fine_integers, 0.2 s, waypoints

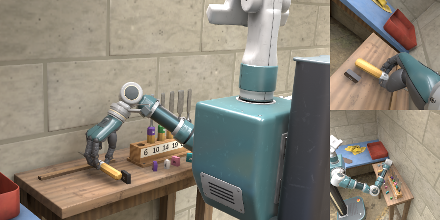R 544 36 42, 1 3 -100, 0 100 3, 19, tips 14 30 124, 24 63 126, 6 64 125, -10 40 60, -21 39 54. Base. Camera -448 724 502, 71 -67 -24, -68 -74 5
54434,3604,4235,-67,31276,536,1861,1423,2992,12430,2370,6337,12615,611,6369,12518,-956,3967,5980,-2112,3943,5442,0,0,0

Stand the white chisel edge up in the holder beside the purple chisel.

54839,2031,7212,109,29663,581,363,1755,5127,11681,2194,5209,12225,588,5525,12196,-960,3982,5768,-2100,4018,5257,0,-6,0
